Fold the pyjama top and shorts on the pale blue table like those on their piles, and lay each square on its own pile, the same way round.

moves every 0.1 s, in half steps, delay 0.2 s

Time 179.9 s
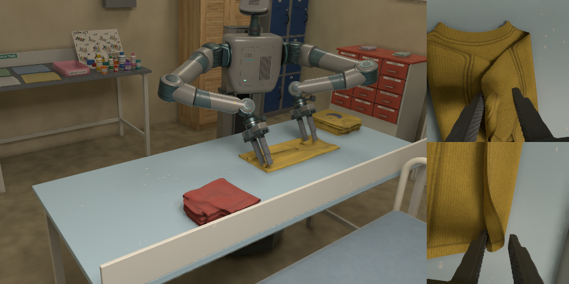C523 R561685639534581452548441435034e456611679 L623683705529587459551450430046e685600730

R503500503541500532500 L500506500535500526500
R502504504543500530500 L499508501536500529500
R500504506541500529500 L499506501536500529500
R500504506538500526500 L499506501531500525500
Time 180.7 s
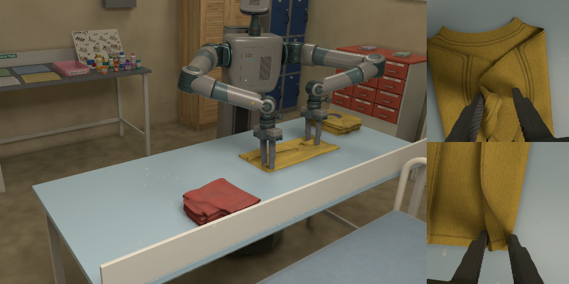C523 R562686639506599491558489420034e478600671 L624685705505600493558491419046e696595742

R492496512 L485500519e497500497
R491494513 L486498522
R488494516 L484496521
R487492518 L484492521
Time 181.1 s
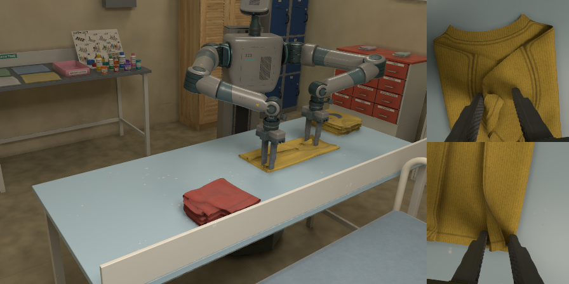C523 R561686640500600500559499419034e483600670 L623685706500600500559500419046e696596743

R485490519 L486490522
R485490519 L484488523
R484492521 L483488525
R484496521 L480490525
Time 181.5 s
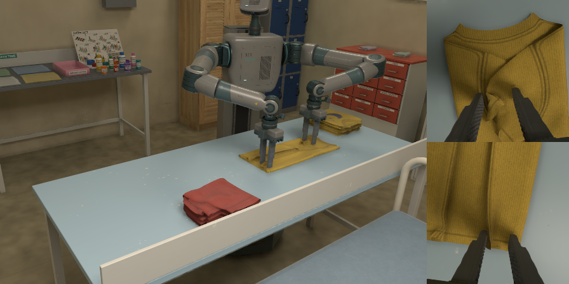C523 R560686643500600500559499419034e481599671 L620685709500600500559500419046e696595742

R483500522e492496500 L479492527
R484502523 L479496527
R484504523501500501500 L480500528
R486504522 L482502526
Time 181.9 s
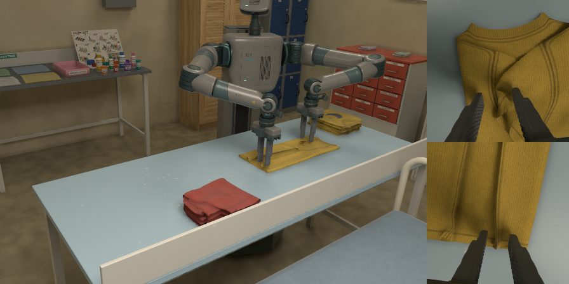C523 R557685645500600499559499419034e478599671 L618683713500600500559500419046e695595741

R485504519 L482504526
R485506519 L483506525e491502489
R487506518 L483506525
R487506518 L484506523
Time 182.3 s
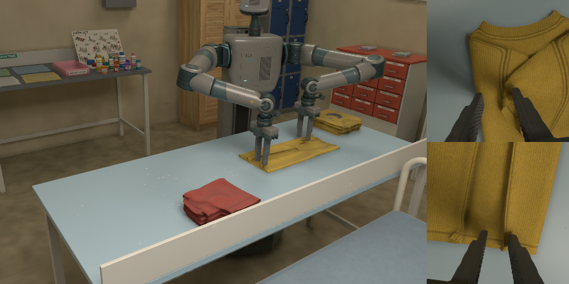C523 R555686649500600500559500419034e475598671 L615684717500600500559500419046e694596740

R487504518 L484506521
R487504518 L485506519
R488502519 L487504518
R490502518 L490502518
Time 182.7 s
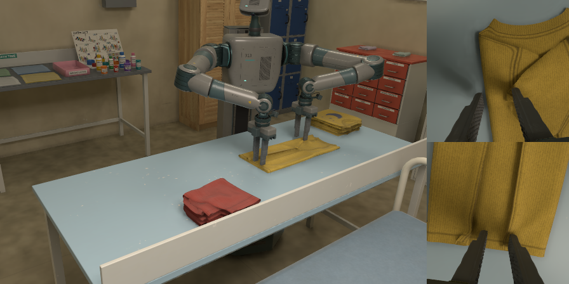C523 R553687651500600500559500419034e473599672 L612685720500600500559500419046e693596738

R491500516 L491500516
R492498512
L496498507
hold
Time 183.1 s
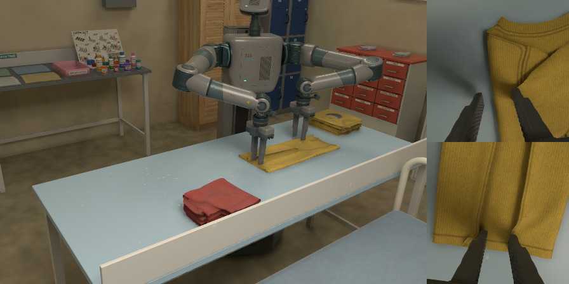C523 R552687653500600500559500419034e471599672 L611685723500600500559500419046e692598737

R499498501
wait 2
R499486501 L499486501
R499472501500500500504 L499474501
R499462501 L499464501
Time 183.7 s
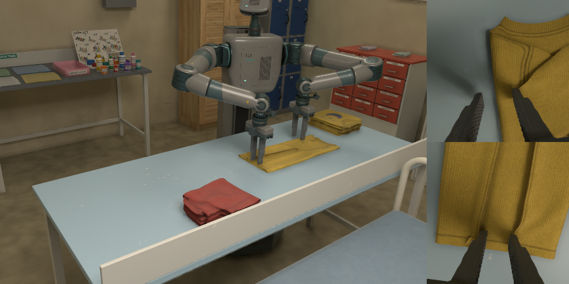C523 R551687654500600500559500419034e471599673 L610685724500600500559500419046e691598737

R500460503500502500500 L499460501
R499460504500516500500 L501458493500510500500
R498462509500532500500 L503458479500522500500
R492464515500544500500 L505458456500532500500
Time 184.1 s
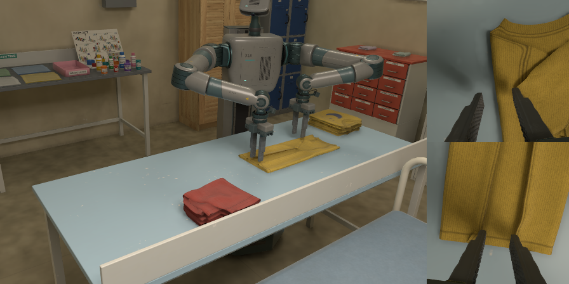C523 R551683654500600500559500419038e470597673 L610681724500600500559500419046e692595737

R490466520500550500504e488482505 L508456434500536500500e490460493
R486466525500554500500e483478507 L507454412500538500500e487458488
R483466528500554500500 L507454396500538500497
R480468534500554500500 L505456384500538500500
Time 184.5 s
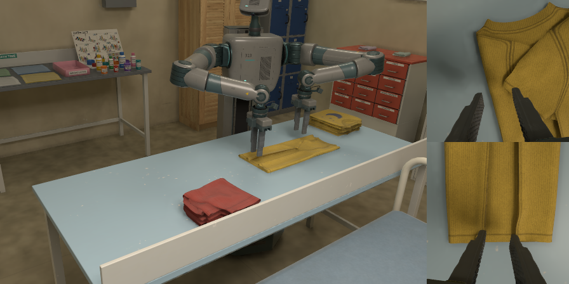C523 R550678656500600500542500409042e468595673 L611675718500600500547500412046e691590737

R480472534500554500500 L502458375499538499500
R480474534500554500500 L496462373499538499500
R482478532500554500500 L491468376497538500500
R483482531500554500500 L483476388499538501500
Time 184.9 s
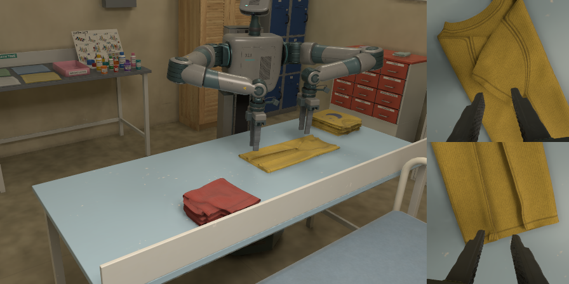C523 R548673660500600500514500401042e465591674 L612668701500600501528501404043e688584734

R487488526500552500500 L473482398499538501500e445498453
R490492523500548500500 L464490411499540501500e439500451
R491496519499542499500 L456494420499542501500
R492498517499536499500 L449498425499544501500
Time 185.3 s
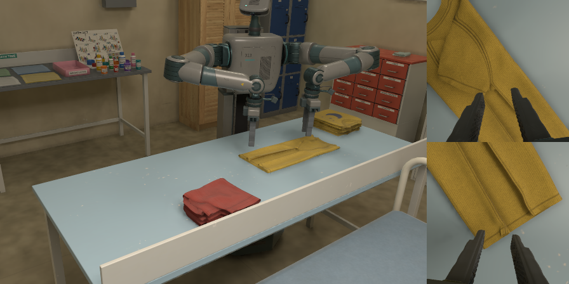C523 R545670665500600500485500401042e462590675 L609664682499600501508501400043e680584727

R495500514500532497500 L442502427500544503500
R495502514500532497500e492500503 L437502427500544503500
R495504514500532497500 L434504427499544504500
R495504514499532499500 L433506428499544504500
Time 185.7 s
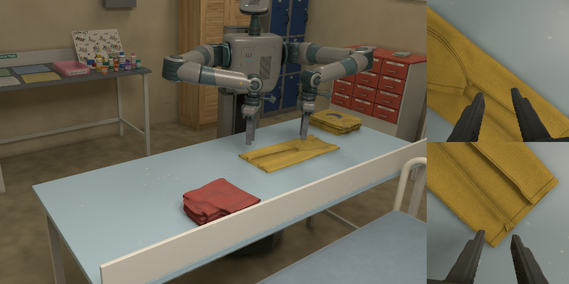C523 R544670667501600499464499407042e460590676 L602664670499600502485501401043e670584720

R498504514499532499500 L431506430500544506500
R499504513499532499500 L431506433502544504500
R498506511499532499500 L434508435500544503500
R496508510500532497500 L436510440499544504500
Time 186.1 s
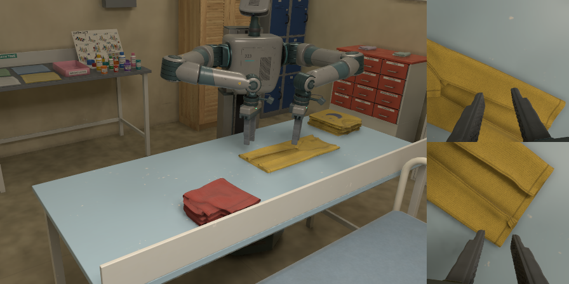C523 R543671669501600498449499414042e458590677 L591665658497600503462501407043e657588713

R496508510500532497500 L439512445499544504500
R499510510499532499500 L441512452499544504500
R500510508499532499500 L445514459500544503500
R500510506499532499500 L452514467500544503500
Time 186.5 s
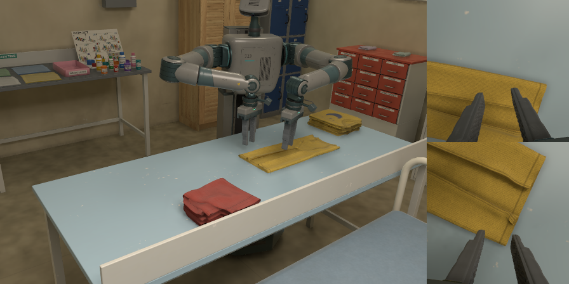C523 R542672670502600498435500424042e457591677 L581666649496600505441501419043e642591707

R502512504497530497500 L459516474500542503500
R500516503499522499500 L464522481500532503500
R502522504499514499500 L468532487
R501532501 L470546492
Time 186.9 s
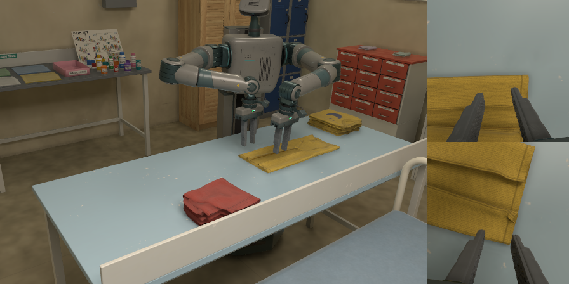C523 R542674671503600496423500437042e457593677 L573669642495600507424501435043e630594704

R503540500 L473560494
R503546500e507526498 L474570498
R504546498e511520497 L478572504
R503536500e507518498 L485554505
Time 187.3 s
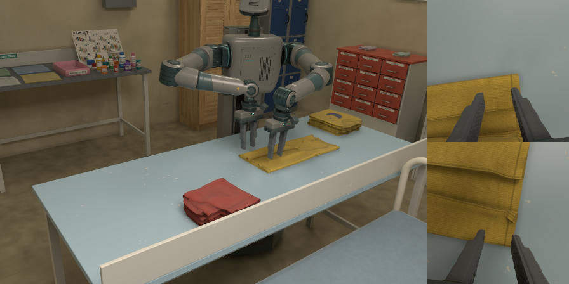C523 R542679671503600496419500441042e457596677 L567675640495600508419501441043e622599703

Re507512498
hold
hold
hold
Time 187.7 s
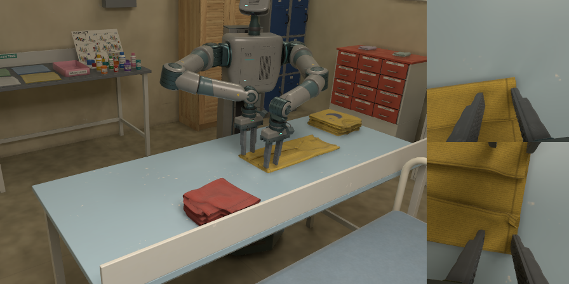C523 R543685670503600496419500442042e458599677 L565685640495600508419501441043e618604703

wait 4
L502496504
hold
hold
hold
R502500504500500500508 L502498504499500501507
R504504504 L506504505
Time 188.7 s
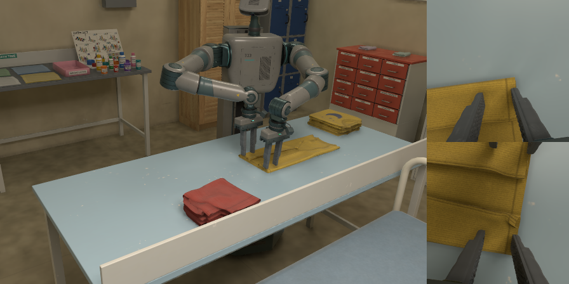C523 R543685670503600496419500442042e458599677 L564685640495600507419500441043e618605703

R507510507 L509508508
R507512507 L509512508
R506510505 L506510505
R503508503 L503510506
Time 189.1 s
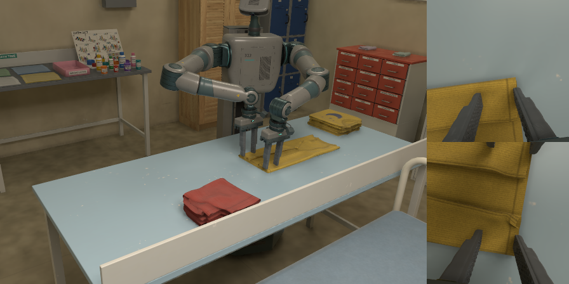C523 R543686671503600496419500442050e459599677 L565686641495600507419500441050e620605703

R503508503 L502508504
R500508503 L502508504
R502508504 L503506503
R501508501 L503506503
